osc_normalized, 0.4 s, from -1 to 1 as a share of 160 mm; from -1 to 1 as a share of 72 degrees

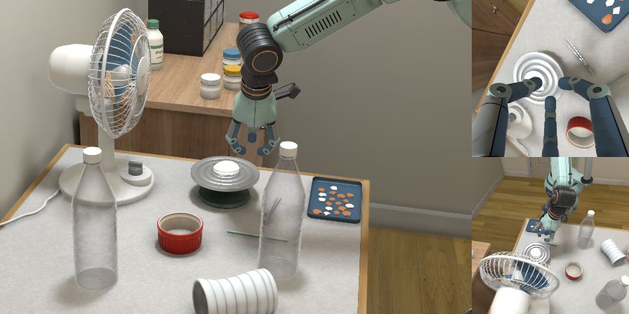R 472 348 888, 22 -25 -94, -63 71 -33, 28, tips 0 -22 147, 19 11 146, -19 11 147. Camera -472 1468 1596, 59 -67 -45, -73 -68 5

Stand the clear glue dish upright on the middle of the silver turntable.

done
